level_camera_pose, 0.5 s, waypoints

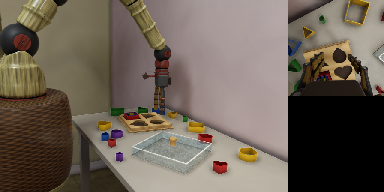R 88 363 1306, -1 100 0, 12 0 -99, 87. Base. Camera 446, 0 22 98, 100 -2 0
R522591577499600500512500401087 B500500500

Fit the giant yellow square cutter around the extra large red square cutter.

R564595561500600500487500401087
